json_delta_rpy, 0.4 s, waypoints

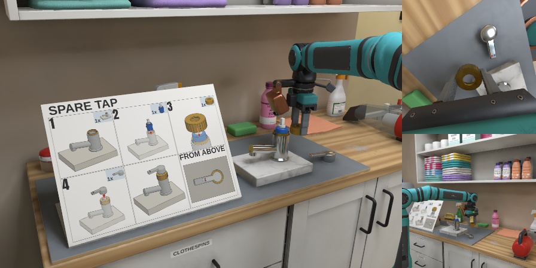R 605 -124 96, 0 0 -100, -98 21 0, 52. Base. Camera -275 599 486, 86 -37 -35, -40 -92 0

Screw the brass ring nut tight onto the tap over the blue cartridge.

{"arm": {"position": {"x": -36.5, "y": 67.5, "z": 81.7}, "rotation": {"roll": 0.3, "pitch": -0.2, "yaw": 28.2}, "grip": 0.38}, "base": {"forward": 0.0, "left": -0.2, "turn_left": 0.0}}
